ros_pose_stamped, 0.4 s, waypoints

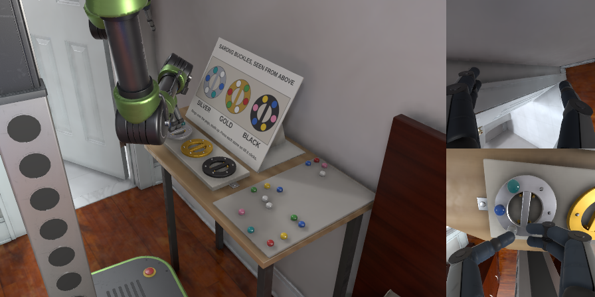R 289 186 42, 0 0 -100, 29 -96 0, 16, tips 0 -17 130, 12 16 131, -12 16 131. L 452 761 260, 42 63 -66, -16 -66 -73, 126, tips 0 75 145, 12 -74 147, -12 -74 147. Base. Camera -102 -991 749, 38 75 -54, 89 -45 -1
right_pose: {position: {x: 0.2886, y: 0.1856, z: 0.0417}, orientation: {x: -0.989, y: -0.148, z: 0.000, w: 0.001}}
right_gripper: {position: 0.0162}
right_thumb: {thumb_x: 0.0000, thumb_y: -0.0170, thumb_z: 0.1295}
right_index: {index_x: 0.0115, index_y: 0.0163, index_z: 0.1307}
right_middle: {middle_x: -0.0115, middle_y: 0.0162, middle_z: 0.1310}
left_pose: {position: {x: 0.4516, y: 0.7613, z: 0.2596}, orientation: {x: -0.897, y: 0.159, z: -0.164, w: 0.378}}
left_gripper: {position: 0.1261}
left_thumb: {thumb_x: 0.0000, thumb_y: 0.0752, thumb_z: 0.1454}
left_index: {index_x: 0.0115, index_y: -0.0741, index_z: 0.1465}
left_middle: {middle_x: -0.0115, middle_y: -0.0741, middle_z: 0.1465}
base: {forward: 0.0000, left: 0.0000, turn_left: 0.000}

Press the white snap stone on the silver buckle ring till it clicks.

right_pose: {position: {x: 0.2882, y: 0.1842, z: 0.0225}, orientation: {x: -0.989, y: -0.148, z: 0.000, w: 0.000}}
right_thumb: {thumb_x: 0.0000, thumb_y: -0.0172, thumb_z: 0.1296}
right_index: {index_x: 0.0115, index_y: 0.0156, index_z: 0.1306}
right_middle: {middle_x: -0.0115, middle_y: 0.0164, middle_z: 0.1310}
left_pose: {position: {x: 0.4516, y: 0.7616, z: 0.2594}, orientation: {x: -0.897, y: 0.159, z: -0.164, w: 0.378}}
base: {forward: 0.0001, left: 0.0000, turn_left: 0.000}
